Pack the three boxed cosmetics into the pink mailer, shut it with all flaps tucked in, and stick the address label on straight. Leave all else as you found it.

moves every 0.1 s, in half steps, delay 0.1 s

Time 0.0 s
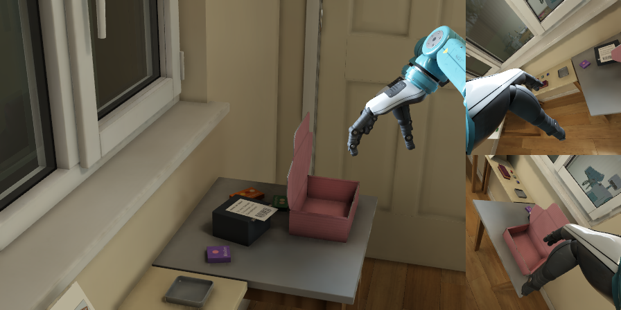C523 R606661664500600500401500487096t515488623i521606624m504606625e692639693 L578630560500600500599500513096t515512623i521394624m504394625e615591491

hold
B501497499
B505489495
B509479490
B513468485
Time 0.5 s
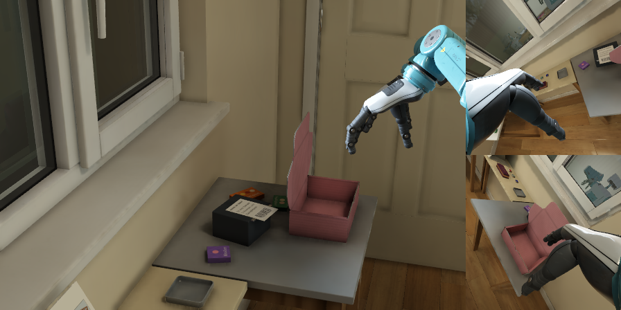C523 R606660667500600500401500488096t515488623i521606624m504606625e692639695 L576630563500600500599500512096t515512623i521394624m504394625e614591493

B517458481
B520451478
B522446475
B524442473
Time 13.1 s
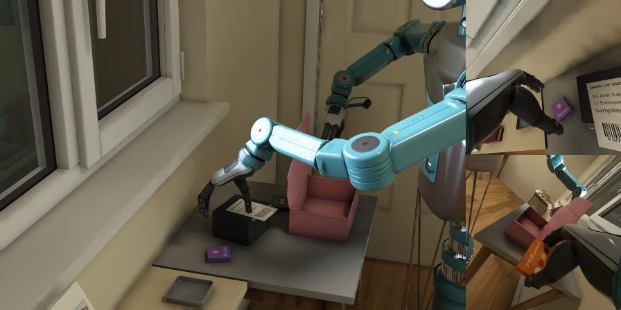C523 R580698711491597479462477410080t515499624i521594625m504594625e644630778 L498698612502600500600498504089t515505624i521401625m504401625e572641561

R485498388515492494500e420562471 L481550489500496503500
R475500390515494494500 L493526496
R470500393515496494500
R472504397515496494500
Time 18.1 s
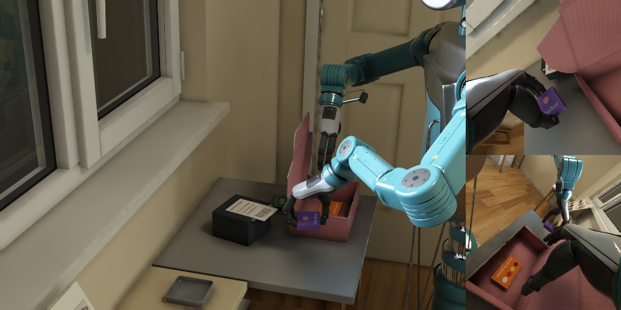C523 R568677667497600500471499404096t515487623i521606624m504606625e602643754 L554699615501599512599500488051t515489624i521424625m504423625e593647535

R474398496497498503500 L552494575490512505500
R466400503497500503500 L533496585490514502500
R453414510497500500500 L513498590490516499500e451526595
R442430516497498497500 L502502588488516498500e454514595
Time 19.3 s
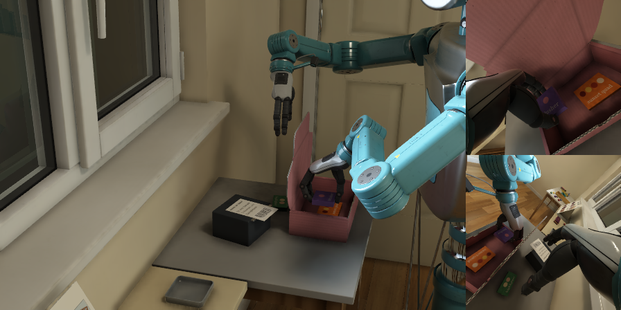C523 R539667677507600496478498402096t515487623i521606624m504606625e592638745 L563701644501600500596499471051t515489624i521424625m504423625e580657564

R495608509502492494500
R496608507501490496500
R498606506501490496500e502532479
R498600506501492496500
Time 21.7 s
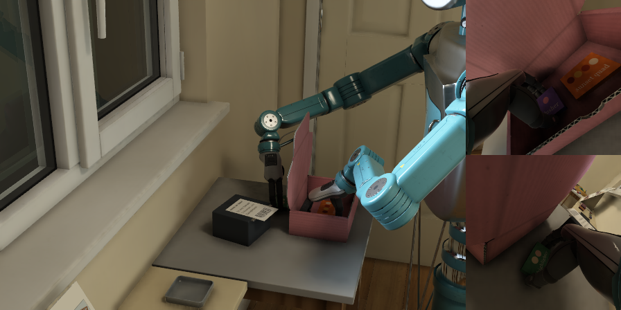C523 R537721680515599498488500401074t515501624i521590625m504590625e593656730 L563721645500600500596500471051t515490624i521424625m504424625e586664564

Rm500495500 L500502500500500500500
R500498503t500503500i500498500m500499500 Lt501487499i499508499m500505499
R504480508501502498500t500510500i500494500m500498500 Lt500496500i500503500m500502500
R507458516500504497500t500517500i499491500m500497500 L500500500t500501500i500499500m500499500
R514452530497508495500t500517500i499490500m500495500 Lt500501500i500498500m500498500
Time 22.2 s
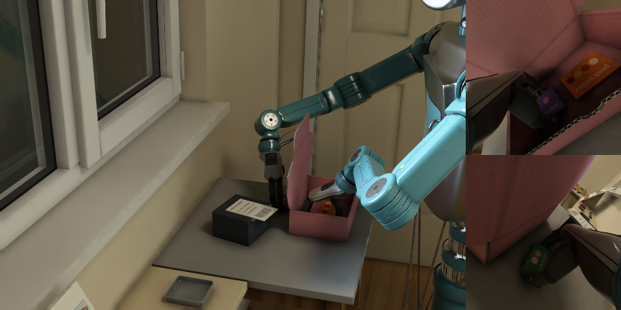C523 R538718682515599499487501401071t515502624i521588625m504589625e594655734 L563721645500600500596500471052t515491624i521424625m504424625e586664564

R522460545495512490500t501518500i499488500m500492500 L500496500t500501500i500498500m500497500
R531470560495516488500i500487500e532488561 L500478500t500502500i500497500m500497500
R534474571493518486500 L500458500t500505500i500493500m500493500
R538482579493520484500i500488500m500493499 L501442498500502500500t500504500i500492500m500492500
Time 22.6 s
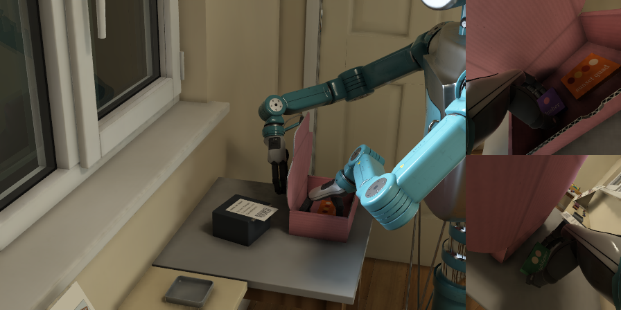C523 R542711690521598495479499402070t515503624i521588625m504588626e599653743 L563719645500600500596500471056t515493624i521421625m504421625e585663564

R542488583494522482500 L504430495498504499500t500501500e480474493
R544494587496524481500 L512424489497506497500t500498500e477468491
R547496590495524478500 L520424483497510497500e480466483
R551494585499526476500 L533444473497516495500
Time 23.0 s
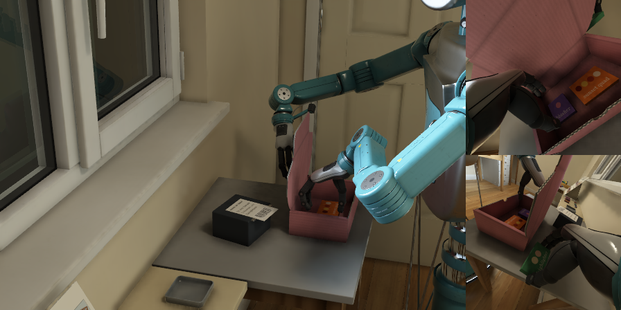C523 R552708710532594485461499408070t515503624i521587625m504588625e612651758 L565703643501600499594499467066t515495624i521414625m504413625e581656561

R557492575502528476500 L542470460496524492500
R568488555508534472500 L544494445495534490500
R577482536516538469500 L535506438495540490500
R578476503523538470500 L502502439499546492500
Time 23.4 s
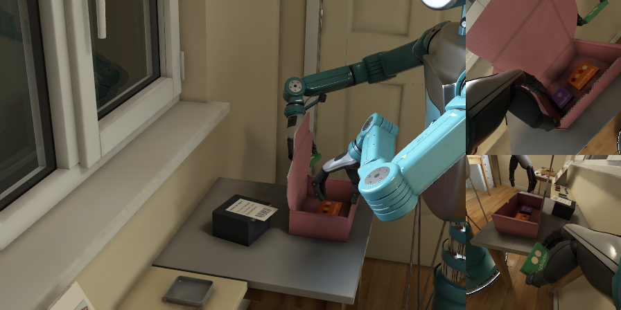C523 R566705724545587480442511419070t515503624i521587625m504588625e626645769 L574697634506600496586493449066t515494624i521413625m504413625e584651547

R574474471528536474500 L468488439502550494500
R567474446531532479500 L447478426507556501500
R557474433531530482500 L445472417510560506500
R547474419532532490500 L456474426511552509500
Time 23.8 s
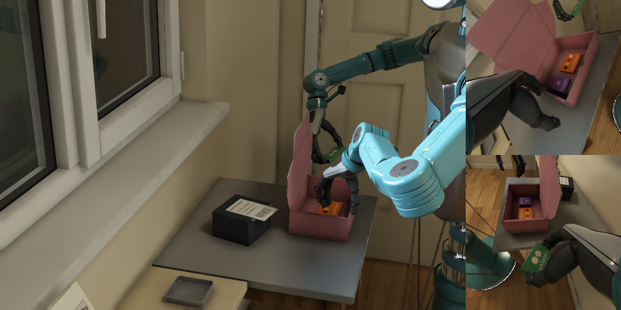C523 R580701719555582484429535438070t515503624i521587625m504588625e633638774 L569696621506600495564492424066t515494624i521413625m504413625e590639533

R538476412534536497500e472506490 L470480443509540508500
R522482406530540507500 L486490467505522504500
R502486405527544518500
R483494409522544527500 L498502499
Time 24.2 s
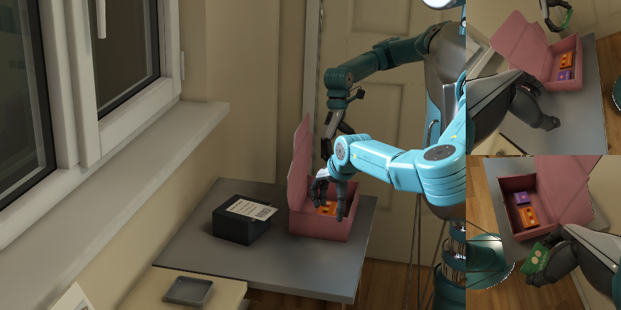C523 R588696699551586490416547472070t515503624i521587625m504588625e624643769 L562691609500600500539500408066t515494624i521413625m504413625e599628522

R466498416517542535500
R458504423510542540500
R454508427505540541500
R456512434502536535500
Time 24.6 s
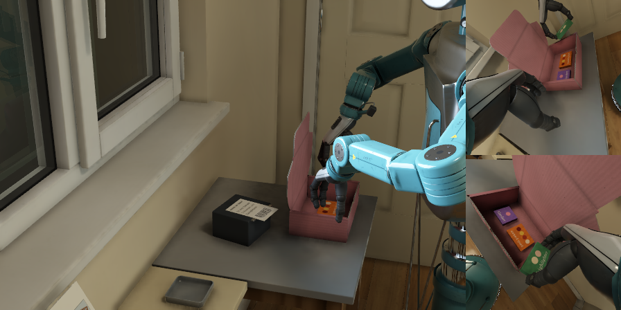C523 R580696681524596488403524505070t515503624i521587625m504588625e612657754 L562691609500600500539500408066t515494624i521413625m504413625e599628522

R461514444500532531500e470546427
R471518457499526526500
R479520469499518520500
R489514482501510511500
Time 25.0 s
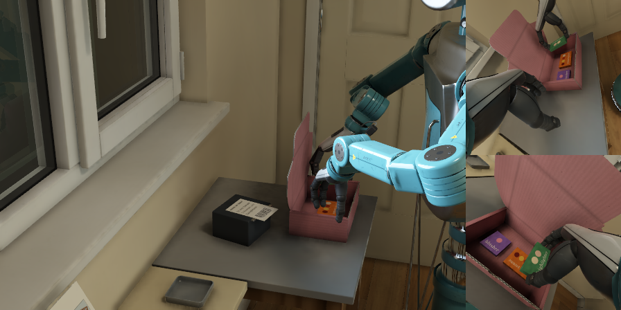C523 R573699671502599486403506524070t515503624i521587625m504588625e608663743 L562691609500600500539500408066t515494624i521413625m504413625e599629522

R495508493500504506500
hold
hold
R500500500
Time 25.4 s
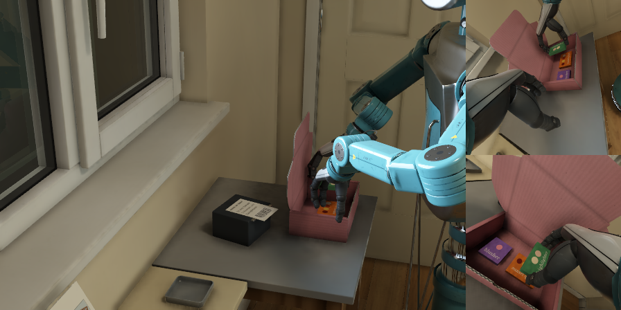C523 R571701669496599486404500529070t515503624i521587625m504588625e608666740 L562691609500600500539500408066t515494624i521413625m504413625e599629522

hold
R500504500
R500522500
R500544500
R500556500
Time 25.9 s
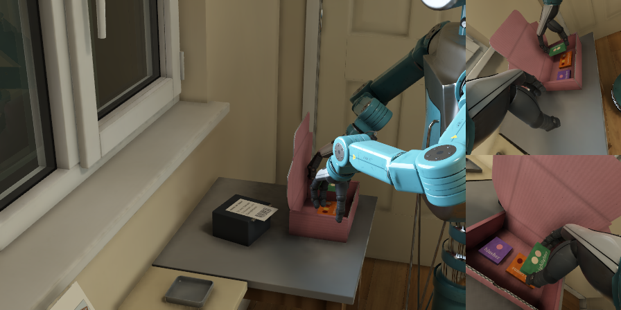C523 R571704668496599486404500529070t515503624i521587625m504588625e610667740 L562691609500600500539500408066t515494624i521413625m504413625e599629522

R500558500e514510502
R500552500e510506501
R499540502t500519500
R500522500
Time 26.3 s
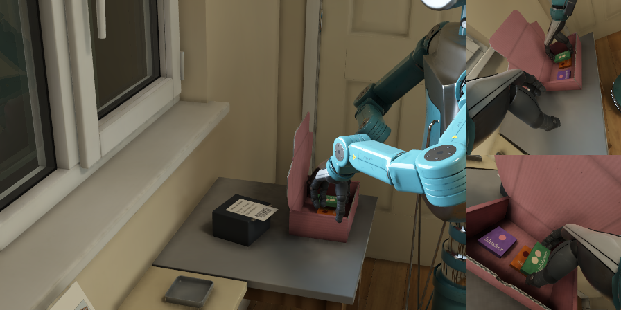C523 R571714668496599486404500529070t515503624i521587625m504588625e612669740 L562691609500600500539500408066t515494624i521413625m504413625e599629522

hold
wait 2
Rt500509500i500494500m500497500
R500500500t501500500i500499500m500499500
R500498500t500499500i500501500m500501500
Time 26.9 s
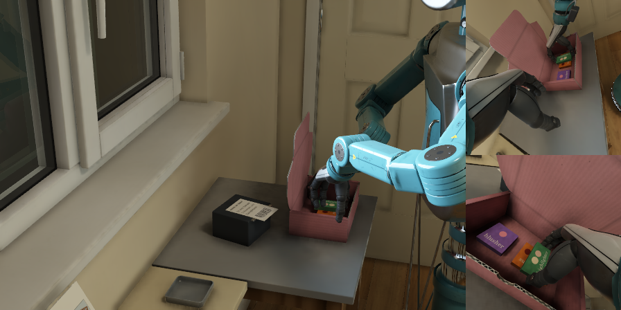C523 R571717669496599486404500529071t515502624i521587625m504588625e613669740 L562691609500600500539500408066t515494624i521413625m504413625e599629522

R500496500t500499500i500502500m500502500
R500486500t500499500i500502500m500503500
R501472498t500498500i500503500m500503500
R504458498502502501500t500495500i500507500m500507500
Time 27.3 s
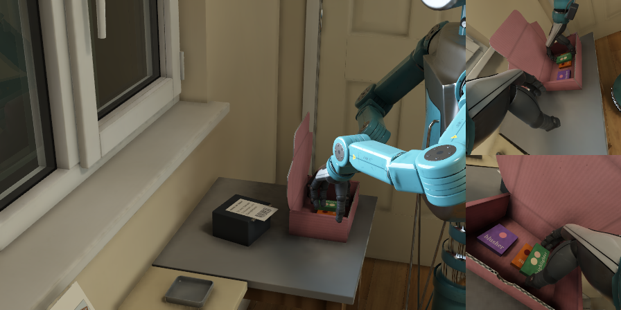C523 R571714669496599486404500529076t515499624i521590625m504591625e612669740 L562691609500600500539500408066t515494624i521413625m504413625e599629522

R507448498t500497500
R511442496502500504500e484490494
R515442494500500506500t500501500e481492492
R518454494502502504500e486498488
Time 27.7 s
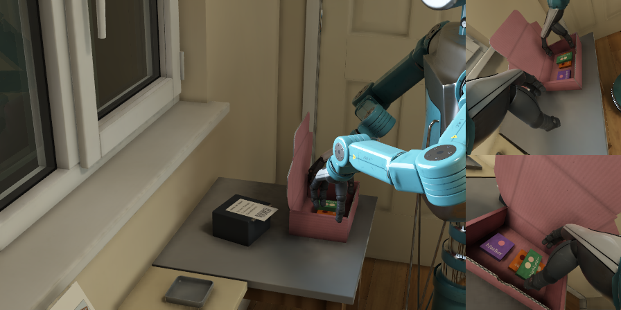C523 R573702668493599486404497529085t515496624i521596625m504597625e609667739 L562691609500600500539500408066t515494624i521413625m504413625e599629522

R514470496e491500489
R504494498500500497500
R496516502498498493500
R496516502498498493500
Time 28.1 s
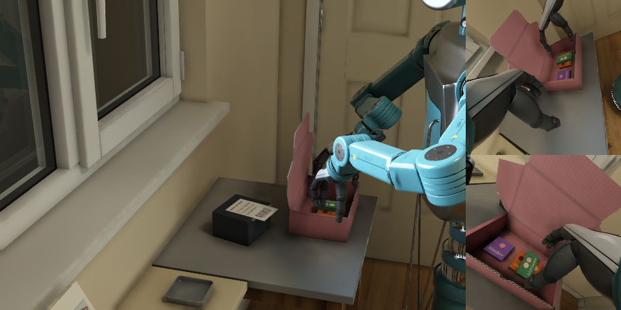C523 R574700667494599486404499530084t515497624i521596625m504597625e609667738 L562691609500600500539500408066t515494624i521413625m504413625e599629522

R499506502
hold
hold
B499501499
B494507492
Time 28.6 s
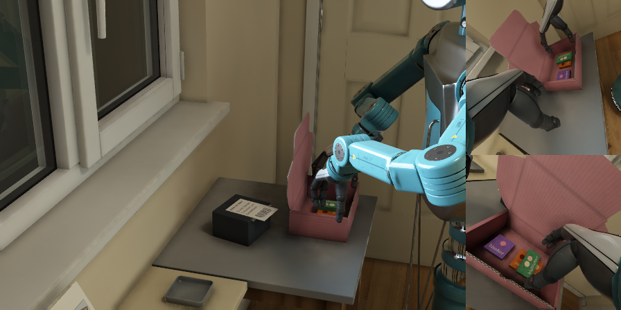C523 R574701668496599486404500529084t515497624i521596625m504597625e609667739 L562691609500600500539500408066t515494624i521413625m504413625e599629522

B485518480
B475529467
B468537458
B466540455
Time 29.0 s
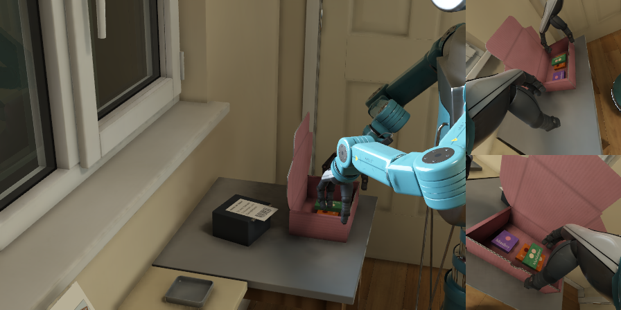C523 R585701663495599486407500538084t515497624i521596625m504597625e627667731 L568691606500600500531500405066t515494624i521413625m504413625e596629516

B469537458
B475530467
B485518479
hold
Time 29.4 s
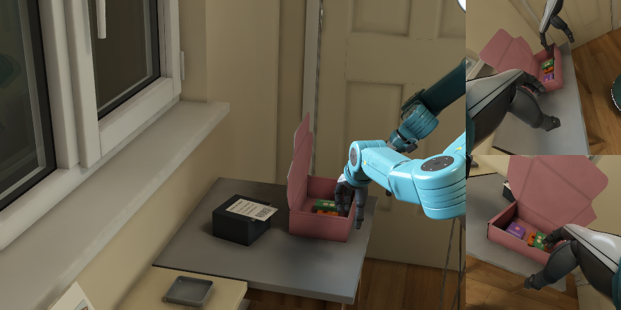C523 R598700656493599487412500547084t515497624i521596625m504597625e645667720 L574691601500600500521500402066t515494624i521413625m504413625e593629509

R497502503
hold
hold
hold
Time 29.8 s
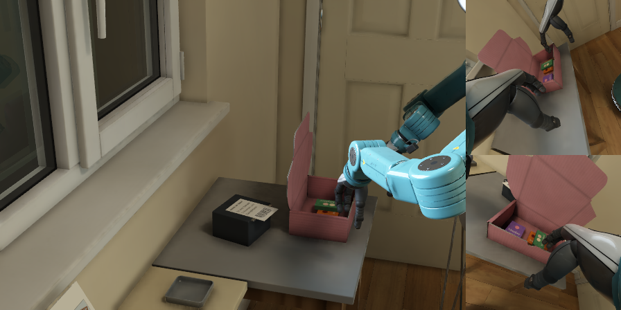C523 R597701657493599487412500547084t515497624i521596625m504597625e645667720 L574691602500600500521500402066t515494624i521413625m504413625e593629510

hold
R489494501511484493500t500503500i500499500m500499500 L488508521503514500500t500498500i500502500m500501500
R476488501522466490500t500508500i500493500m500493500 L478514539505528497500t500493500i500508500m500507500
R463480500530452483500t500513500i500488500m500488500 L473518550508534496500t500488500i500513500m500512500
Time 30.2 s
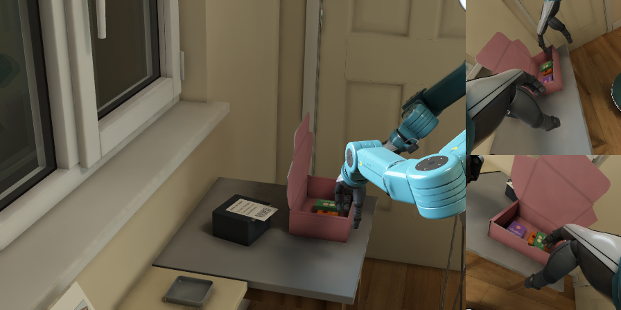C523 R595700657498600494407500536079t515500624i521594625m504595625e641664720 L571693606501600502511501401061t516492624i521416625m504415625e590630513

R460472500534444482500t500513500i500488500m500488500 L473518553514534496500t500488500i500513500m500512500
R460462500535438480500t500513500i500488500m500488500e438436499 L476518550518534497500t500489500i500511500m500512500
R462458502535434480500t500511500i500488500m500488500e440430499 L476516547521532497500t500491500i500504500m500505500
R462452502532434480500t500510500i500488500m500488500e444430498 L476514547527528496500t500498500i500503500m500505500
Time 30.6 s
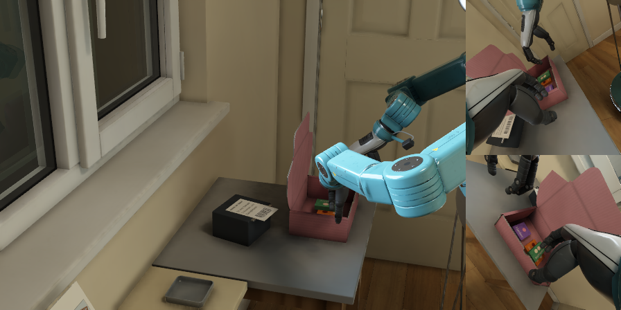C523 R587692658509597521401510494047t515516624i521578626m504578625e629652719 L566696617506599512487513402033t516478624i521430625m504429625e584636524

R462448502532434480500t500508500i500495500m500495500 L478514547531526497500t500497500
R463444503531434479500t500502500i500496500m500495500 L480518539530520499500t500498499i500502500m500501500
R465444504531432479500t500502500 L485520527524512502500t499499500i500501500m500501500
R466442506529432478500i500497500m500498500 L491516514513506503500t500497500i500501500m500501500
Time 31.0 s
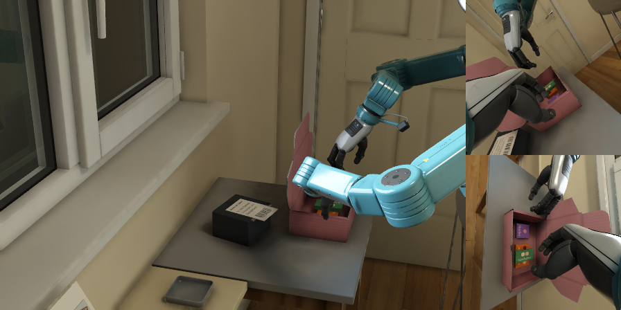C523 R580682660507589544414528458034t515522624i521571626m504571625e621641718 L562699625511595529474531409028t516475624i521432625m504431625e583643530

R466440506528432476500t501507499i500494499m500497499 L496506505504502501500t500492498i500504499m500503499
R467436508524432475500t501500500i500499500m500499500 Lt500499500i500499500m500499500
R465436510522432474500t500500501i500501500 Lm500499500
R467436511520432473500 Lt500504501
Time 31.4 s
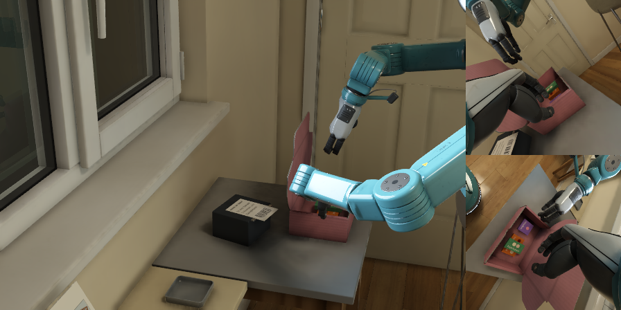C523 R572667662493578562455553428029t516525624i521568625m504569625e613625714 L562701627510594533472534410025t515472624i521432625m504432625e584647532

R468440513519434471500
R471448512513434472500
R471456512510434472500t500500499e488450480
R471464515508434472500e491448482
